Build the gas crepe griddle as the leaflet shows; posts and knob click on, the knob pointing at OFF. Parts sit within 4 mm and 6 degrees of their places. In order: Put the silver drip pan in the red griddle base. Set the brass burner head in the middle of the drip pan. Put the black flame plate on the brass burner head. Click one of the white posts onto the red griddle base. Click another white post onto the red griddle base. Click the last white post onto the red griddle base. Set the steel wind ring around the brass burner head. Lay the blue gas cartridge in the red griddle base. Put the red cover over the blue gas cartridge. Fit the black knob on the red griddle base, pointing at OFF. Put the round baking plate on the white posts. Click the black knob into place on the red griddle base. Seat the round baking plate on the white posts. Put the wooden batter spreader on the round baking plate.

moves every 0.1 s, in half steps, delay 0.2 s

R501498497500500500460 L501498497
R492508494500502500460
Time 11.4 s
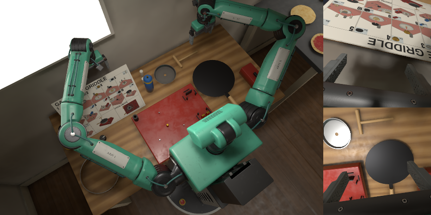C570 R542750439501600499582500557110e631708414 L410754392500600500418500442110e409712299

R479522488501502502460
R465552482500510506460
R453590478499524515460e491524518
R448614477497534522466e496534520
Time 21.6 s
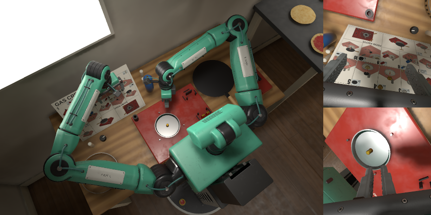C570 R498777356502593464497536593015e576716424 L432749359501600500418500442110e403708272

hold
R504500499 L506496498
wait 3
B496501498
B484504494
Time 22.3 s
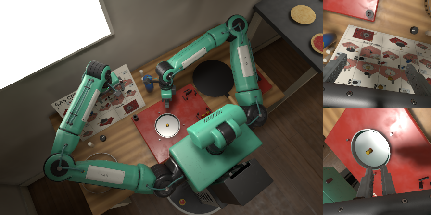C570 R498777356502593464497536593015e576716424 L433749359501600500418500442110e404708272

B469507489
B459509486
L508492487 B458510486
B466508489
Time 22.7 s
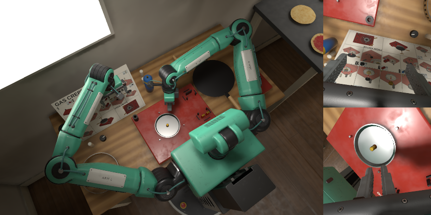C570 R505777347501593463500537593015e585716412 L440749352501600500417500445110e408708265

B482504493
hold
hold
hold
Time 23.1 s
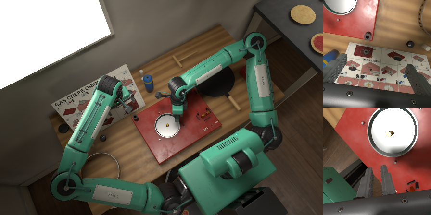C570 R510777338500593464502536593015e591717402 L445749344500600500415501447110e411708260

hold
hold
hold
hold
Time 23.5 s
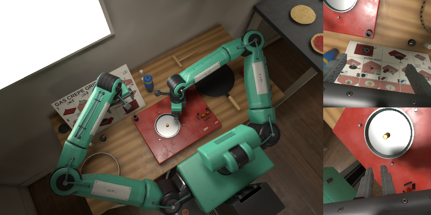C570 R510777339500593464502536593015e591716402 L445748345500600500415500447110e411708260

hold
hold
R504496501 L503496501503500501464
R506484519502502499500 L492494521515498506500
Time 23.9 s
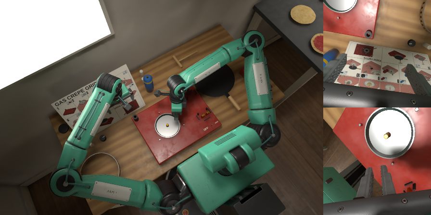C570 R509777339500593464502536593015e591716402 L444749345501600500415500447110e411708260

R511476545506508498500 L481490551529494511500
R515486577515524493500 L471482583545492517500
R520504605523538488500e542474493 L464470609562494522500e499502503
R520514618529548486500e539470489 L462450622571500525500e500502500
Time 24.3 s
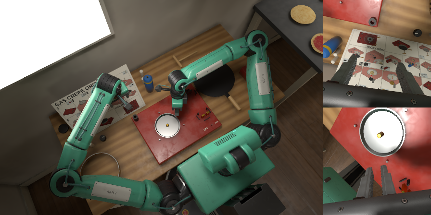C570 R511774349499595469511531594015e597715402 L440747356492598521417505444074e410709260

R521516620530552490500e534474489 L467428623576506525500e497508503
R520516618531550492500e530480490 L481408614578514525500e495512504
R521514613528544495500e525486492 L498394602576520527500e493516504
R517512591518528498500 L519386584575528528500e491520505
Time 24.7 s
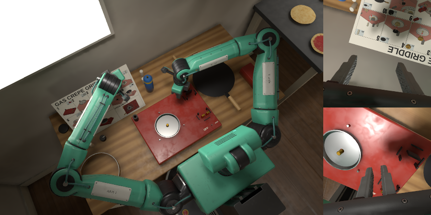C570 R515778375500600490548508587015e605709400 L432733383478569569413518454074e410710260

R513508565508512499500 L541382567571538529500e490524508
R509504533504504499500 L563390544563546530500e488528508
R503502509 L582400525557550532500e489528510
L598420503550556536500e492520507
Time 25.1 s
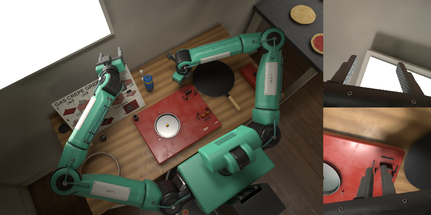C570 R518780391500600499559501581015e609709400 L440708398492522597402513488074e408714261

L609442485540560539500
L601470475526554535500
L587492469519546532500
L577502466514542531500e551404477
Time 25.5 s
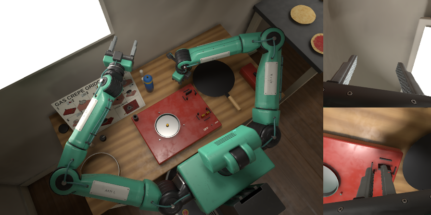C570 R518780391501600499559500581015e609709400 L461696397530497595406484529074e409712260

L582526454508548537500e567394480
L587554439501556548500e566410489
L573578427495556554500e544446498
L553602424486554559500e523474505
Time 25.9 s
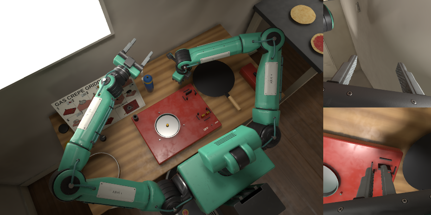C570 R518780391501600499559500581015e609709400 L479702387563504578431457558074e421692255

R499498498 L522616421479548564500e511488507
L495624422475542565500e507494508
L469622424470536569500e505496509
L442618426467528572500e501500510
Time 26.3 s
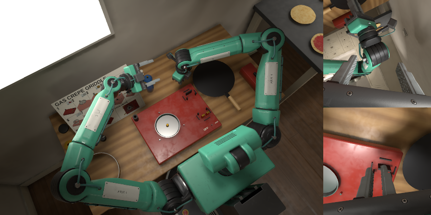C570 R518780391501600499559500581015e609709400 L485727371575547547481446582074e424687254

L416606431465520573500e499502509
L396590433465512573500e495506510
L378568437466504575500e492508509
L369548440468498574500e488516508
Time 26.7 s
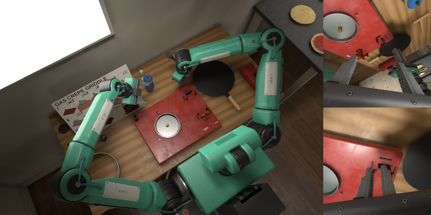C570 R518780391500600499559500581015e609709400 L467751355542589519519471594074e424688254

L367546443476496556500e456554495
L370554444486496534500e424600473
L369566434494498515500e419624445
L373574422499500504500e438614420
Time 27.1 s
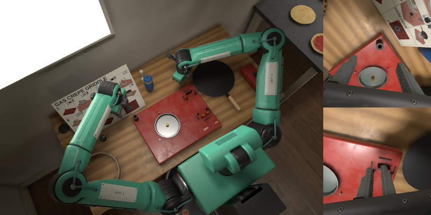C570 R518780391500600499559501581015e609709400 L438762342502600501523499597074e415700251

L376574417e454610412
L379572420e468602416
L375574428
L370574438e490576444
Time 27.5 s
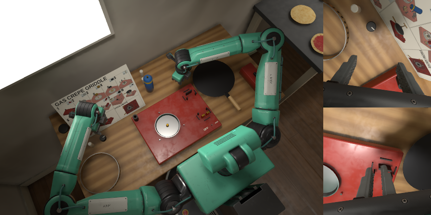C570 R518780390500600499559500581015e609709400 L410779324501600500523500597074e404724231

L364574450e493562466
L359574462e495536491
L368570483e492516521
L379566502501500502500e489512548
